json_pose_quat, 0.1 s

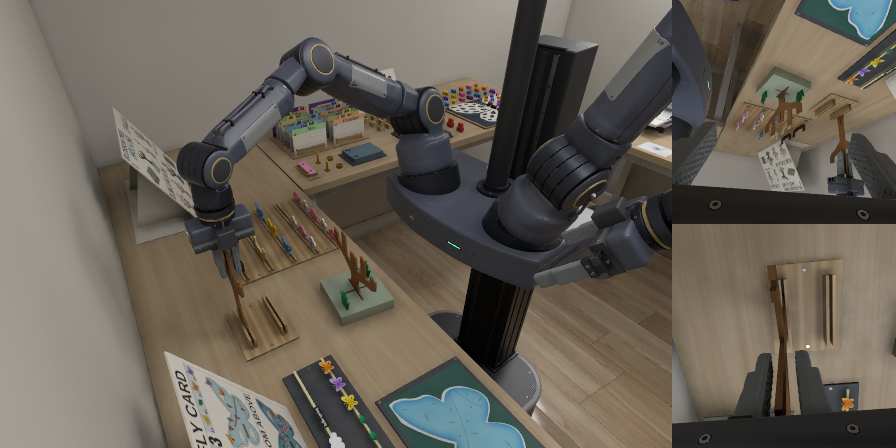R 638 -100 184, 0 0 -100, -100 10 0, 18. L 283 328 313, 18 -66 -73, 97 26 0, 110. Base. Camera 816 547 731, -45 -68 -58, -82 57 -4
{"right": {"position": [0.638, -0.100, 0.184], "rotation": [0.001, -0.672, 0.740, 0.000], "gripper": 0.018}, "left": {"position": [0.283, 0.328, 0.313], "rotation": [0.291, 0.565, 0.739, -0.224], "gripper": 0.110}, "base": [0.000, 0.000, 0.000]}

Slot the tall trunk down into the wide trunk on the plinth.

{"right": {"position": [0.638, -0.101, 0.183], "rotation": [0.001, -0.672, 0.741, -0.001], "gripper": 0.000}}
